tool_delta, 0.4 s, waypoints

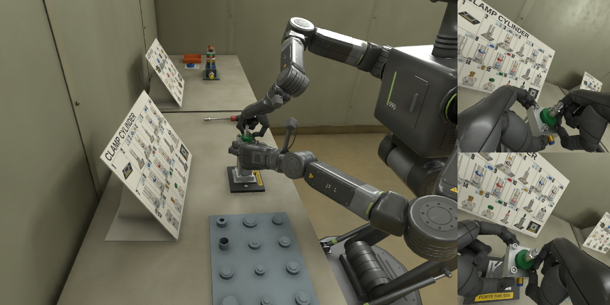R 85 465 846, 0 100 0, -94 0 35, 0, tips 17 36 105, 19 57 107, 7 43 70, -10 40 62, -21 40 56. L 69 468 797, -8 34 94, 100 0 8, 52, tips 16 -14 124, 23 -80 125, 7 -80 125, -10 -43 56, -22 -42 51. Base. Camera 614, 1 53 85, 100 -2 0

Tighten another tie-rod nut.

R502498501500499593501t501506498i501496498m500500497r500500498l500500498 L500500499500500500485t503463490i499519496m499517495r499500501l501501501 B500500500
